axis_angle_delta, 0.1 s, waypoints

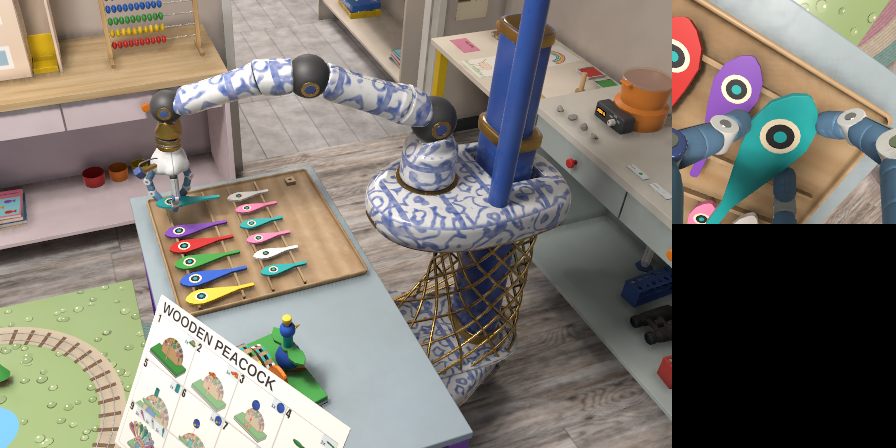R 686 -132 83, 7 0 -100, 2 -100 0, 49, tips 0 -34 147, 28 17 146, -27 16 146. Base. Camera 835 1339 1140, -29 -73 -62, -94 35 2

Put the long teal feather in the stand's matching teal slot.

position: 0.2 8.7 2.5; rotation: 0.25 -0.96 -0.11 8.3; gripper: 3.5; thumb: 0.0 0.8 -0.2; index: -0.5 -0.6 -0.2; middle: 0.1 -0.4 -0.1
base: 0.0 -0.1 0.0
